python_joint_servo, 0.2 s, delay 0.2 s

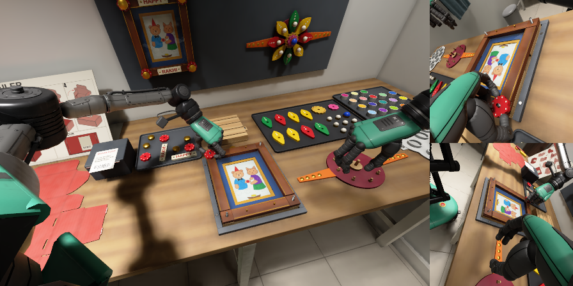R joints 97 30 -92 66 127 -80 -82, 545 -86 122, 0 0 -100, -40 91 0, 35, tips 15 22 124, 24 72 125, 7 72 125, -10 40 66, -21 39 60. L joints 93 64 -102 81 129 -67 -87, 493 300 31, -1 0 -100, 3 100 0, 20, tips 16 -22 107, 17 -70 107, 6 -45 64, -10 -42 57, -22 -41 52. Torso joints 225. Base. Head 30 35. Camera 140 44 482, 62 41 -67, 49 -87 -7
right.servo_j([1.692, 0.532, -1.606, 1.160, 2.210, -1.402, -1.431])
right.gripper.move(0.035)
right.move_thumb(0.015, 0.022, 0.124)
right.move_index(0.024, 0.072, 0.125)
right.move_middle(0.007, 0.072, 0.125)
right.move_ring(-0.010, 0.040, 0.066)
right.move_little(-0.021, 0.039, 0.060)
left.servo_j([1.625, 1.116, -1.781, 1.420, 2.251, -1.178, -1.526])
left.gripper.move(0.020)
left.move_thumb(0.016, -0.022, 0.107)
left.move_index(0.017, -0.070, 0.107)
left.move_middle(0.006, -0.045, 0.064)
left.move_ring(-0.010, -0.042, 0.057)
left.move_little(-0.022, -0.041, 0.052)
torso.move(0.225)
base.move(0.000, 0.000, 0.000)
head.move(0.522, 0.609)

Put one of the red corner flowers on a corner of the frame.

right.servo_j([1.692, 0.531, -1.606, 1.158, 2.210, -1.402, -1.431])
right.move_thumb(0.015, 0.021, 0.124)
right.move_middle(0.006, 0.071, 0.125)
left.servo_j([1.623, 1.116, -1.781, 1.418, 2.251, -1.177, -1.530])
left.gripper.move(0.024)
left.move_thumb(0.016, -0.019, 0.107)
left.move_index(0.017, -0.073, 0.107)
left.move_ring(-0.011, -0.042, 0.057)
left.move_little(-0.021, -0.041, 0.052)
head.move(0.522, 0.608)
